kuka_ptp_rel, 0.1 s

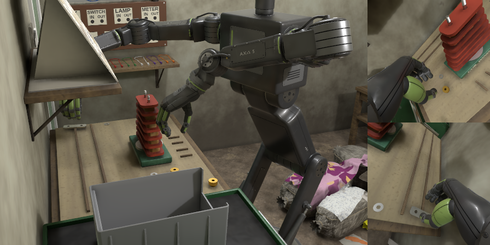R joints 84 55 -94 58 125 -61 -64, 572 -378 76, -1 0 -100, 56 83 0, 35, tips 15 22 124, 21 72 125, 4 72 125, -13 73 122, -27 75 110. L joints 114 43 -118 115 75 -44 46, 477 101 156, -1 1 -100, -82 57 1, 26, tips 15 -27 124, 21 -68 126, 4 -68 125, -13 -69 121, -28 -72 109. Torso joints 466. Base. Camera 1093 956 630, -55 -73 -40, -80 61 -1

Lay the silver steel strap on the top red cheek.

R: PTP_REL {A1 -1.16, A2 -2.36, A3 0.99, A4 -5.80, A5 1.04, A6 -2.27, A7 -4.24}
R: GRIP(35.4)
L: PTP_REL {A1 -2.34, A2 -1.36, A3 0.19, A4 -3.59, A5 3.94, A6 2.57, A7 -8.21}
L: GRIP(28.9)
